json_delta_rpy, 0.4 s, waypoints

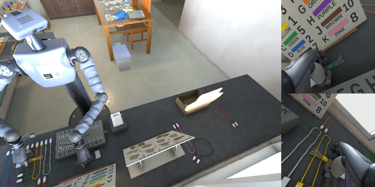R 518 -287 9, 3 0 -100, 100 -3 3, 19, tips 17 23 107, 17 71 108, 6 44 74, -10 40 66, -21 39 60. L 640 66 9, -2 0 -100, -100 -6 2, 19, tips 17 -23 107, 17 -71 107, 6 -43 74, -10 -40 66, -21 -39 59. Base. Camera 917 361 1012, -56 21 -80, 32 95 2

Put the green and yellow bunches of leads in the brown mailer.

{"right": {"position": {"x": 0.7, "y": 0.1, "z": -14.0}, "rotation": {"roll": 0.1, "pitch": -0.2, "yaw": 0.0}, "thumb": {"thumb_x": -0.1, "thumb_y": -0.6, "thumb_z": 0.0}, "index": {"index_x": 0.0, "index_y": 0.1, "index_z": 0.0}, "middle": {"middle_x": 0.0, "middle_y": 0.0, "middle_z": 0.1}, "ring": {"ring_x": 0.4, "ring_y": 0.2, "ring_z": -0.7}, "little": {"little_x": 0.2, "little_y": 0.0, "little_z": 0.0}}, "left": {"position": {"x": -0.4, "y": 0.2, "z": -13.4}, "rotation": {"roll": 0.0, "pitch": -0.2, "yaw": 0.0}, "thumb": {"thumb_x": -0.3, "thumb_y": 0.1, "thumb_z": 0.2}, "index": {"index_x": -0.9, "index_y": 0.1, "index_z": 0.4}, "middle": {"middle_x": 0.0, "middle_y": 0.0, "middle_z": 0.6}, "ring": {"ring_x": -0.1, "ring_y": 0.0, "ring_z": 0.1}, "little": {"little_x": 0.3, "little_y": -0.2, "little_z": 0.6}}}
